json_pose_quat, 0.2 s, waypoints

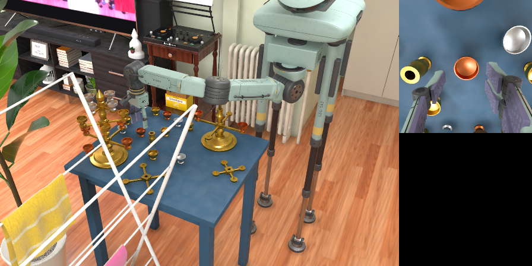R 538 -543 74, -1 1 -100, -34 -94 -1, 57. Base. Camera 1770 405 1044, -73 -39 -56, -47 88 0
{"arm": {"position": [0.538, -0.543, 0.074], "rotation": [0.003, -0.985, 0.171, 0.004], "gripper": 0.057}, "base": [0.000, 0.000, 0.000]}

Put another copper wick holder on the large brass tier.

{"arm": {"position": [0.538, -0.545, 0.073], "rotation": [0.002, -0.985, 0.170, 0.001]}}
